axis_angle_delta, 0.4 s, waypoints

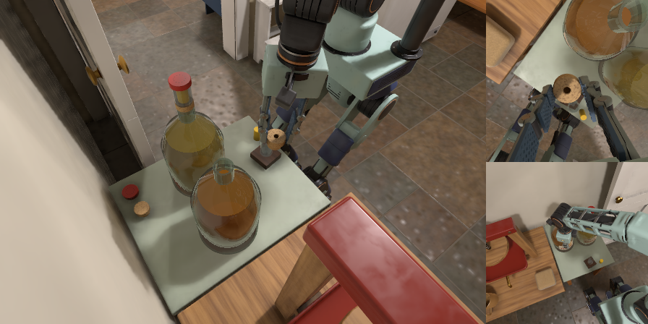R 455 200 316, 6 -3 -100, 82 -57 6, 40. Base. Camera 744 484 790, -33 -46 -83, -82 57 1

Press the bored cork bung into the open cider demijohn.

position: 13.4 1.9 6.4; rotation: -0.59 -0.80 -0.01 9.2; gripper: 3.1
base: 0.0 0.0 0.0
